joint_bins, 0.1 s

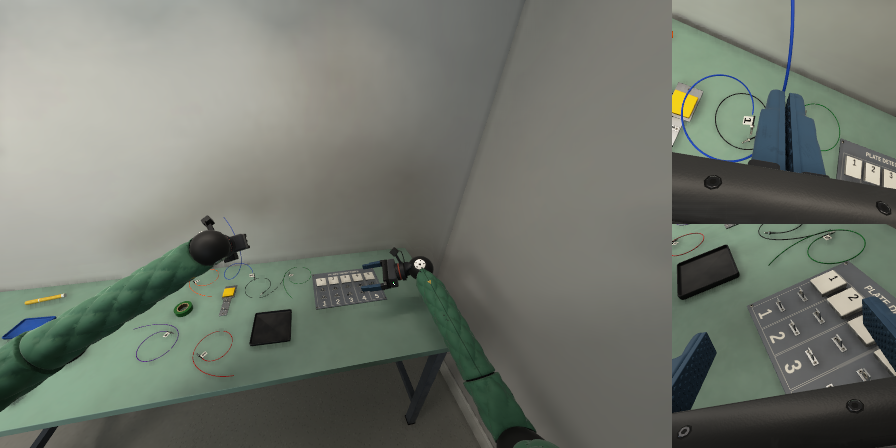R joints 14 24 -3 99 -92 76 -61, 769 -231 128, 28 90 -34, 96 -29 0, 110. L joints 49 48 -52 122 -157 77 72, 812 215 301, 82 -3 -57, 10 -98 19, 2. Torso joints 825. Base. Camera 152 -14 758, 85 -14 -52, -16 -99 0

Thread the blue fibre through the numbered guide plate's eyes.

128 128 128 128 128 128 128 255 133 123 122 131 135 135 119 9 128 128 128 128
